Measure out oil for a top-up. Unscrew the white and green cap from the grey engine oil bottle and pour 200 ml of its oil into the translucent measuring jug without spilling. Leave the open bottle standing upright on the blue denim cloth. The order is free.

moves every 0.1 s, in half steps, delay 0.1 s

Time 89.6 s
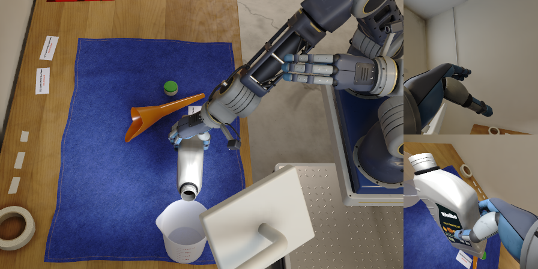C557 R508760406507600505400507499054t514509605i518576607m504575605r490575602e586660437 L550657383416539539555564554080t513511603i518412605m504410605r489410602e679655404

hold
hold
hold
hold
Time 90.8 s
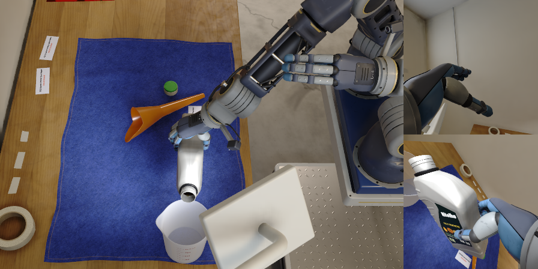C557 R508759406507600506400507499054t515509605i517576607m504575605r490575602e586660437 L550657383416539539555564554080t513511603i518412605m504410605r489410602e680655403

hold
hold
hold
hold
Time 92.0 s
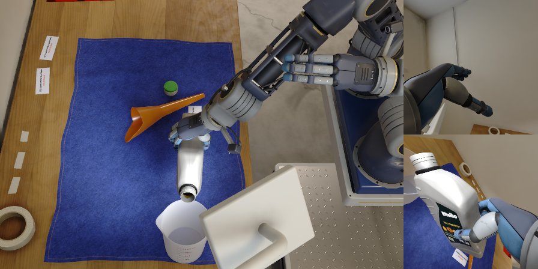C557 R508758405506599511400506499054t515509605i517576607m504575605r490575602e586660436 L550657383416539539555564554080t513511603i518412605m504410605r489410602e680655403

R500492498504500501500
R502492498504500501500t501550478r500492500
R504490499504500501500
R502490498504500501500
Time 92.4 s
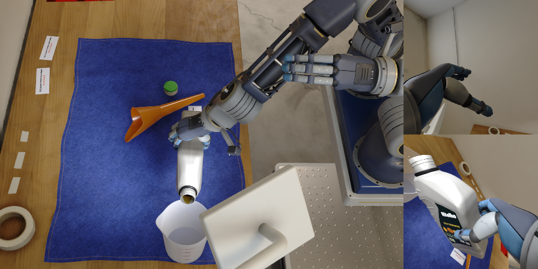C557 R508758405506599514400506500054t515509605i517576607m504575606r490575602e586660435 L550657383416539539555564554080t513511603i518412605m504410605r489410602e680655403

hold
R502494500502500500500
hold
hold
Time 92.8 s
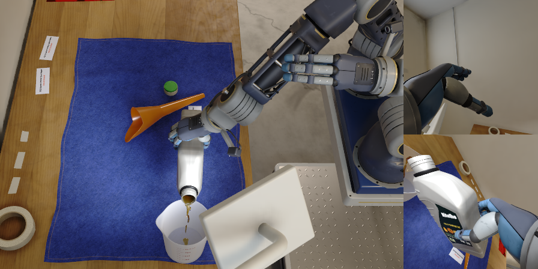C557 R508757405506598516400506500054t514509605i517576607m504575606r490575602e586661434 L550657383417539539555564554080t513511603i518412605m504410605r489410602e679655403

hold
hold
hold
hold
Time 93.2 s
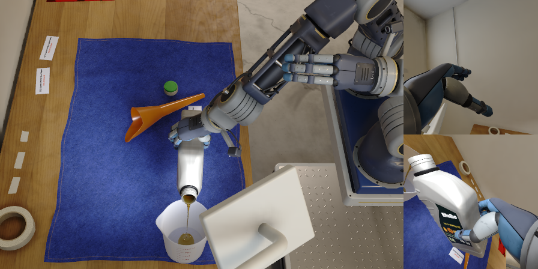C557 R508757405506598517400506500054t514509605i517576607m504575606r490575602e586661434 L550657383416539539555564554080t513511603i518412605m504410605r489410602e680655403

hold
hold
hold
hold
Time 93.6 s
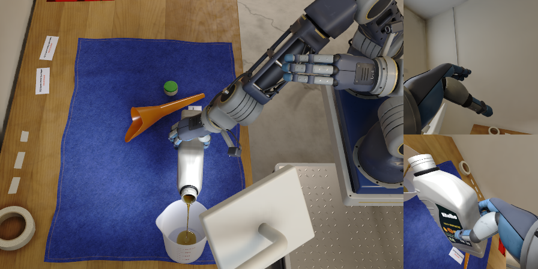C557 R508757405506598517400506500054t514509605i517576607m504575606r490575602e586661434 L550657383416539539555564554080t513511603i518412605m504410605r489410602e680655403

hold
hold
hold
hold
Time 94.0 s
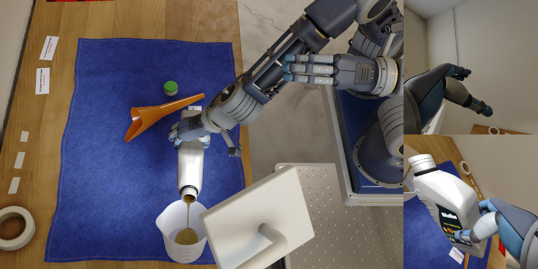C557 R508757405506598517400506500054t514509605i517576607m504575606r490575602e586661434 L550657383416539539555564554080t513511603i518412605m504410605r489410602e680655403

hold
R502492500502500500500
R500492498504500499500
R500492498
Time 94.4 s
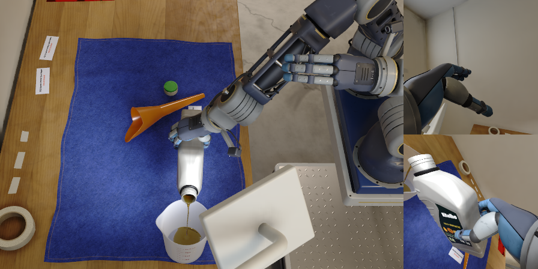C557 R508757405506598518400506500054t514509605i517576607m504575606r490575602e586661434 L550657383416539539555564554080t513511603i518412605m504410605r489410602e680655403

R502490498504500501500
R502490498504500501500
R502492498
R502492500502500498500
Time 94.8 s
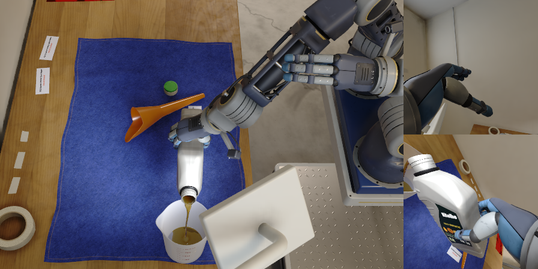C557 R508757405507598520400507500054t514509605i517576607m504575606r490575602e586661434 L550657383416539539555564554080t513511603i518412605m504410605r489410602e680655403

R502490498504500499500
hold
hold
hold
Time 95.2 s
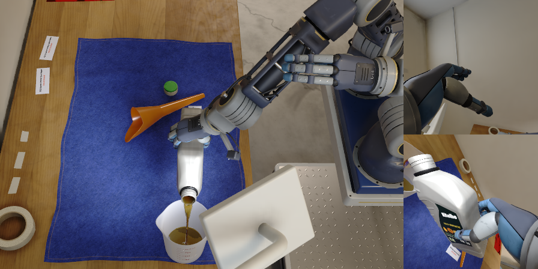C557 R508756404507597522400508500054t514509605i517576607m504575606r490575602e586661433 L550657383416539539555564554080t513511603i518412605m504410605r489410602e680655403

hold
hold
hold
hold
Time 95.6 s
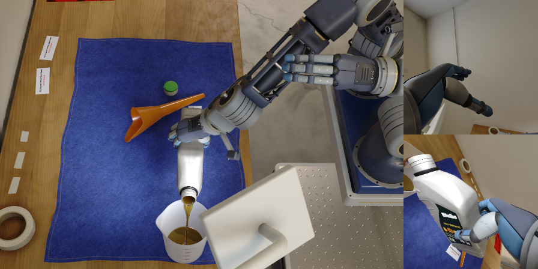C557 R508756404507597522400508500054t514509605i517576607m504575606r490575602e586661433 L550657383416539539555564554080t513511603i518412605m504410605r489410602e680655403

hold
Rt504550478m500479495
hold
hold
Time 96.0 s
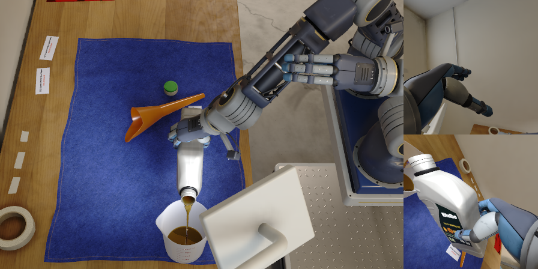C557 R508756404507597522400508500054t514509605i517576607m503575605r490575602e586661433 L550657383417539539555564554080t513511603i518412605m504410605r489410602e679655403

hold
hold
hold
hold
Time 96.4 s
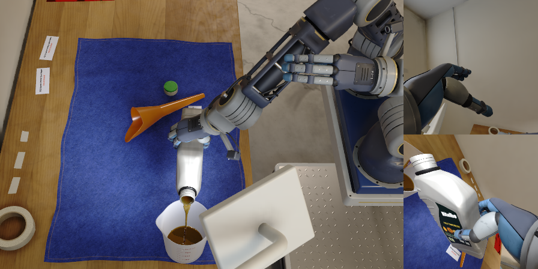C557 R508756404507597522400508500054t515509605i517576607m503575605r490574602e586661433 L550657383417539539555564554080t513511603i518412605m504410605r489410602e679655403

hold
hold
hold
hold
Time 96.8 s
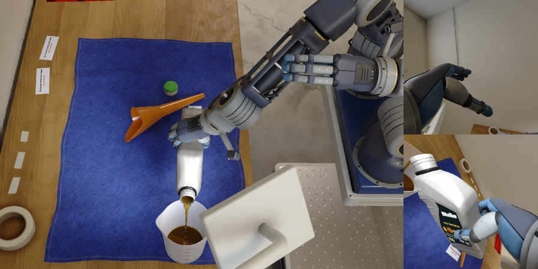C557 R508756404507597522400508500054t515509605i517576607m503575605r490574602e586661433 L550657383417539539555564554080t513511603i518412605m504410605r489410602e679655403

Rt502550478
R502492500502500500500
hold
R502492498502500500500
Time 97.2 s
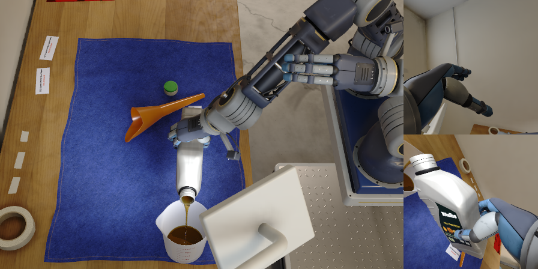C557 R508756404507597523400508500054t515509605i517576607m503575605r490574602e586662433 L550657383417539539555564554080t513511603i518412605m504410605r489410602e679655403

R502492498504500501500
R502492498
R502492498504500503500
R502492498504500501500
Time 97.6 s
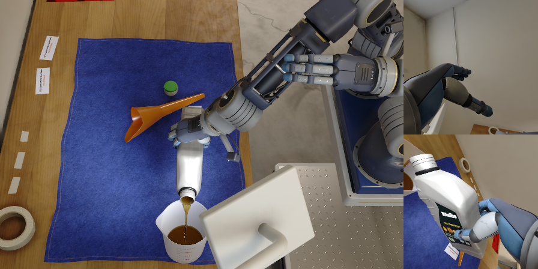C557 R507755404507597525400507500054t515509605i517576607m503575605r490574602e586662433 L550657383417539539555564554080t513511603i518412605m504410605r489410602e679655403

R502492498504500501500
R502492500t501550478i500473497
hold
R502494500502500500500
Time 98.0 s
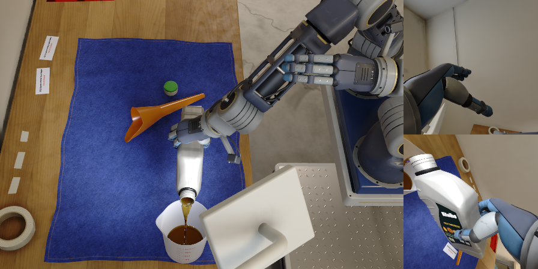C557 R508755404507596527400507501054t514509605i517576607m503575605r490575602e586662432 L550657383416539539555564554080t513511603i518412605m504410605r489410602e679655403

R502494500
hold
hold
hold
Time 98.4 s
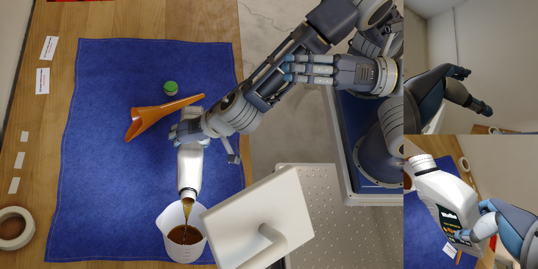C557 R508755404507596528400507501054t514509605i517576606m503575605r490575602e586662432 L550657383417539539555564554080t513511603i518412605m504410605r489410602e679655403

hold
hold
hold
hold
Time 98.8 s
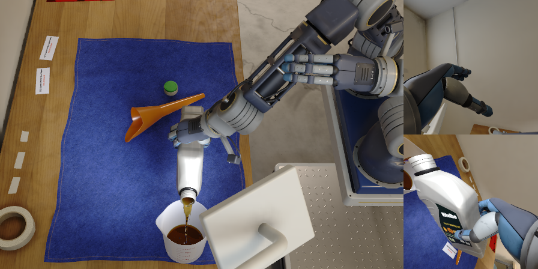C557 R508755404507596528400507501054t514509605i517576606m503575605r490575602e586662432 L550657383417539539555564554080t513511603i518412605m504410605r489410602e679655403

hold
hold
hold
hold
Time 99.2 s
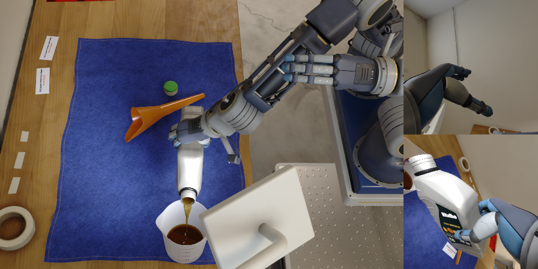C557 R508755404507596528400507501054t514509605i517576606m503575605r490575602e586662432 L550657383417539539555564554080t513511603i518412605m504410605r489410602e679655403

hold
hold
hold
hold
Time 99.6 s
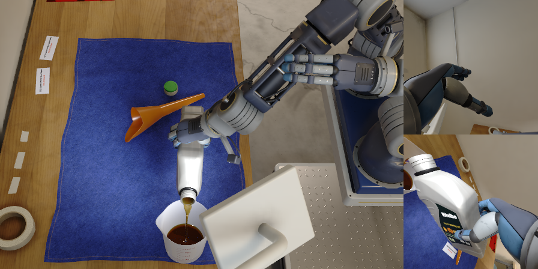C557 R508755404507596528400507501054t514509605i517576606m503575605r490575602e586662432 L550657383416539539555564554080t513511603i518412605m504410605r489410602e679655403

hold
hold
R502494498
R502494498502500500500
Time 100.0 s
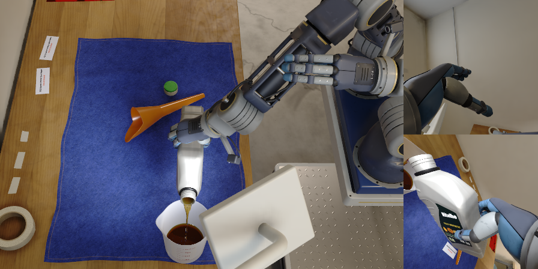C557 R508755404507596528400507501054t514509605i517576606m503575605r490575602e586662432 L550657383417539539555564554080t513511603i518412605m504410605r489410602e679655403

hold
R502494500
hold
hold
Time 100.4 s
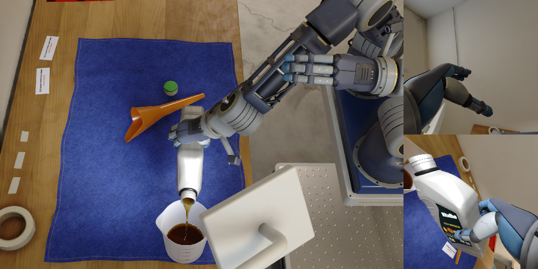C557 R508755404507595529400507501054t514509605i517576606m503575605r490575602e586663431 L550657383417539539555564554080t513511603i518412605m504410605r489410602e679655403

hold
hold
hold
hold
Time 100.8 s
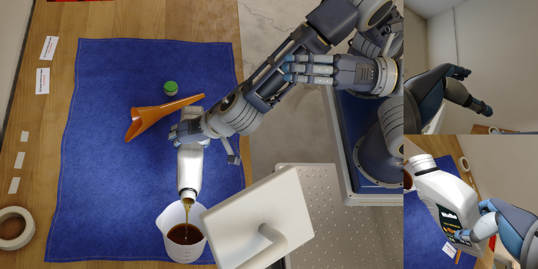C557 R508755404507595529400507501054t514509605i517576606m503575605r490575602e586662431 L550657383417539539555564554080t513511603i518412605m504410605r489410602e679655403

hold
hold
hold
hold
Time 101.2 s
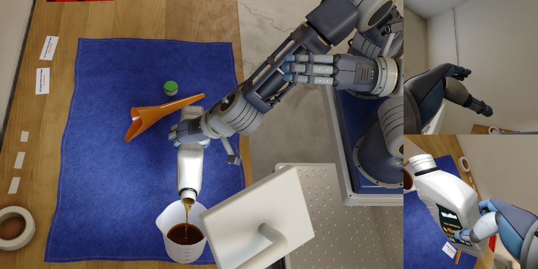C557 R508755404507595529400507501054t514509605i517576606m503575605r490575602e586662431 L550657383417539539555564554080t513511603i518412605m504410605r489410602e679655403

hold
hold
hold
hold
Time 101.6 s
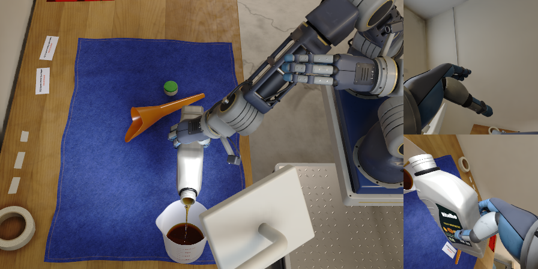C557 R508755404507595529400507501054t514509605i517576606m503575605r490575602e586662431 L550657383417539539555564554080t513511603i518412605m504410605r489410602e679655403

hold
hold
hold
hold
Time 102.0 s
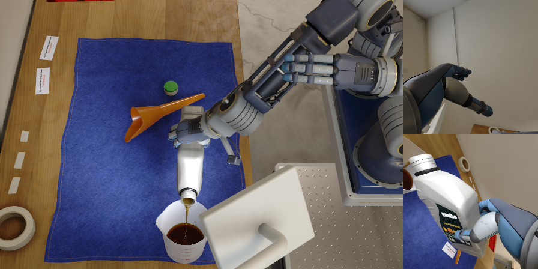C557 R508755404507595529400507501054t514509605i517576606m503575605r490575602e586662431 L550657383417539539555564554080t513511603i518412605m504410605r489410602e679655403

hold
R504496503496500499500
R503500505494500499500
R503502507490500500500
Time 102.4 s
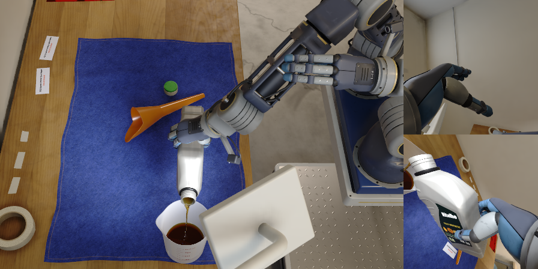C557 R508755404507596527400507501054t514509605i517576606m503575605r490575602e586662432 L550657383417539539555564554080t513511603i518412605m504410605r489410602e679655403

R503504507486500502500
R503504507484500501500
R503506507484500501500
R503508509482500501500
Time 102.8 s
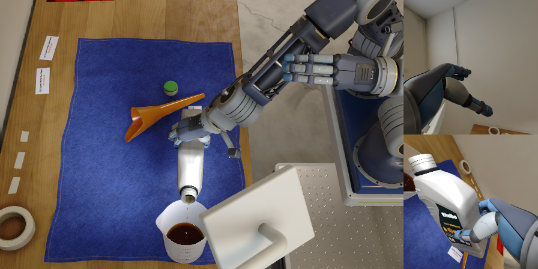C557 R508757405507598519400507500054t514509605i517576606m503575605r490575602e586661434 L550657383417539539555564554080t513511603i518412605m504410605r489410602e679655403

R501510508478500500500
R501512508473500502500
R503514507469500501500
R503512505469500501500
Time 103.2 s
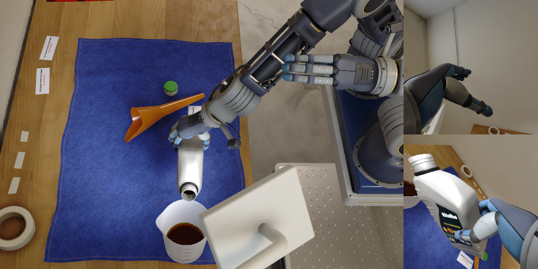C557 R508760406506600503400506499054t514509604i517576606m503575605r490575602e586660437 L550657383417539539555564554080t513511603i518412605m504410605r489410602e679655403

R504510503469500501500
R502508500469500501500
R502506498469500503500
R502502500469500503500
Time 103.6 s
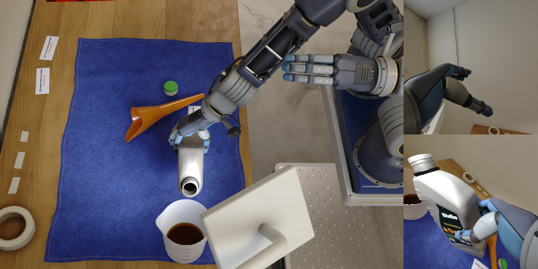C557 R508764405505597476400504497054t513509604i517576606m503575605r490575602e584659441 L550657383417539539555564554080t513511603i518412605m504410605r489410602e679655403

R504498503469500501500
R503496507469500501500
R503498509467500501500
R502500512467500501500e476508520
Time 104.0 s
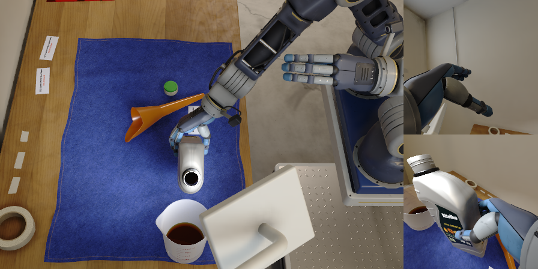C557 R508764405504589455400502496054t512509604i517576606m503575605r489575602e581660445 L550657383417539539555564554080t513511603i518412605m504410605r489410602e679655403

R502502514469500501500e475512516
R504508515469500501500
R503514519469500501500
R504524523469500501500
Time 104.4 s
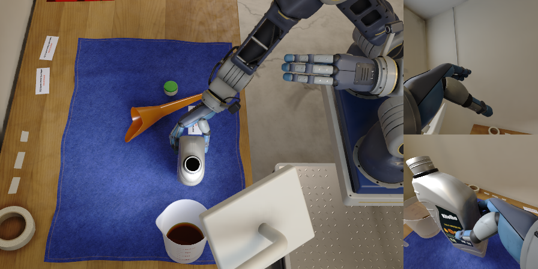C557 R508766407503576435400501496054t512509604i517576606m503575605r489575602e575662449 L550657383417539539555564554080t513511603i518412605m504410605r489410602e679655404

R504532527467500503500
R503536529467500503500
R504536527469500501500
R504536527469500501500t506550479
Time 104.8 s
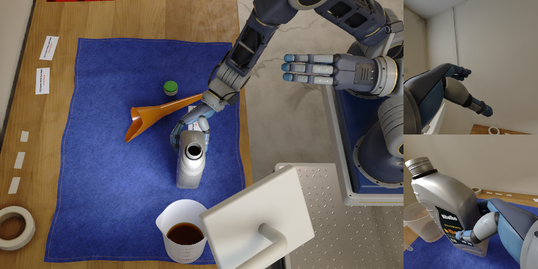C557 R508773412502559419400498496054t511509604i517575606m503576605r489576602e563671454 L550657383417539539555564554080t513511603i518412605m504410605r489410602e679655404

R502536527469500501500
R503536521475500502500
R502534512484500501500e466554511
R503530507492500501500
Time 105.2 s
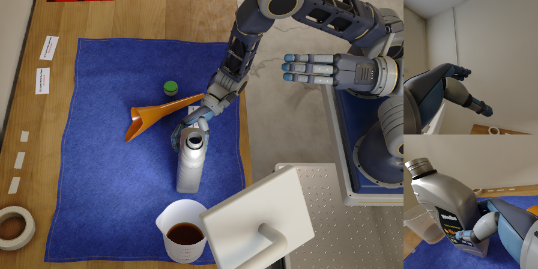C557 R508781417502543410400497497054t511509604i517575606m503575605r489576602e552685461 L550657383417539539555564554080t513511603i518412605m504410605r489410602e680655404

R502524502
R502518500t507550478r500491500
R502512500
hold
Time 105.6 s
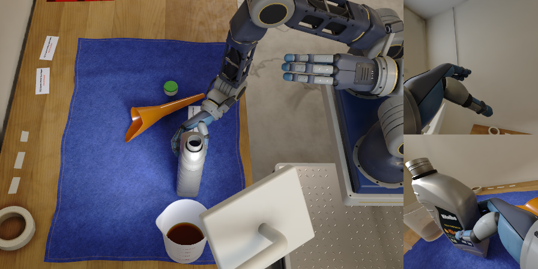C557 R508787417502541409400497497054t512509604i517575606m503575605r489575602e548691461 L550657383416539539555564554080t513511603i518412605m504410605r489410602e680655404

hold
hold
hold
hold
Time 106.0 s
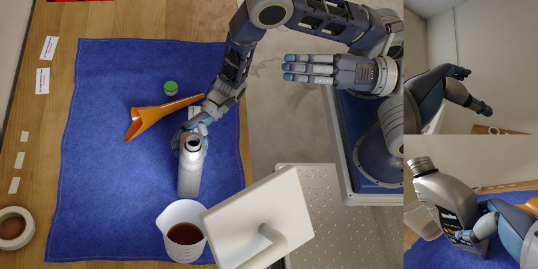C557 R508787417502541409400497497054t513509604i517576606m503575605r489575602e548692461 L550657383416539539555564554080t513511603i518412605m504410605r489410602e680655404

hold
hold
hold
hold
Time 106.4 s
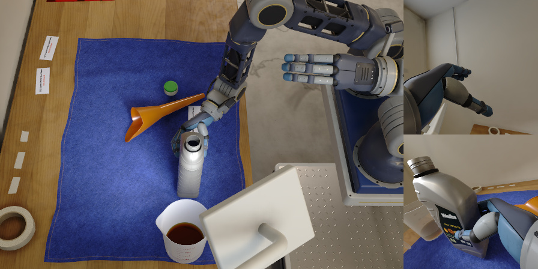C557 R508787417502541409400497497054t513509604i517576606m503575605r489575602e548692461 L550657383416539539555564554080t513511603i518412605m504410605r489410602e680655404

hold
hold
hold
hold
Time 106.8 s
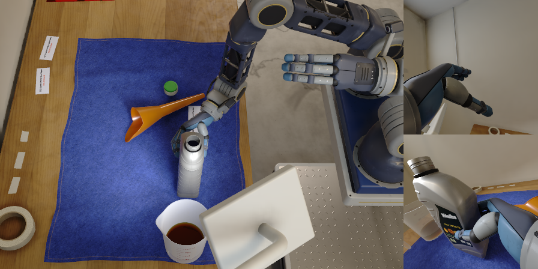C557 R508787417502541409400497497054t513509604i517576606m503575605r489575602e548692461 L550657383416539539555564554080t513511603i518412605m504410605r489410602e680655404

hold
hold
hold
hold
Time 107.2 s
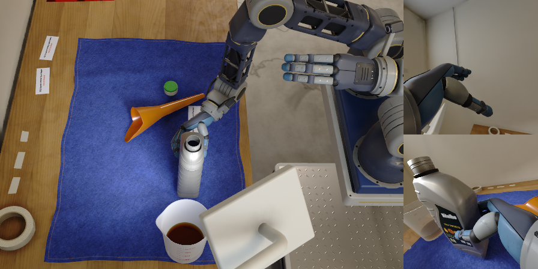C557 R508787417502541409400497497054t513509604i517576606m503575605r489575602e548692461 L550657383416539539555564554080t513511603i518412605m504410605r489410602e680655404

hold
hold
Rt506550478
hold
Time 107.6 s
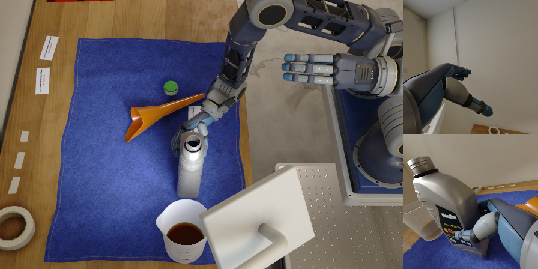C557 R508787417502541409400497497054t513509604i517576606m503575605r489575602e548692461 L550657383416539539555564554080t513511603i518412605m504410605r489410602e680655404

hold
hold
R502498500t504540487i500479499m501484497r500494500
Rt501515499i500493501m500494500r500498500
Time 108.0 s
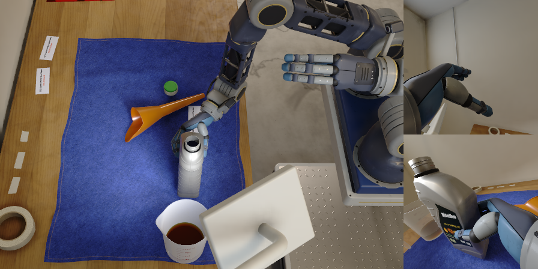C557 R508787417502541409400497497054t514509605i517576606m503575605r489575602e548692461 L550657383416539539555564554080t513511603i518412605m504410605r489410602e680655404

Rt500499500i500501500m500501500r500501500
Rt499497499i500503500m500503500r500504500
Rt500496499i500505500m500505500r500506500
Rt500480498i501510499m501515500r500512500
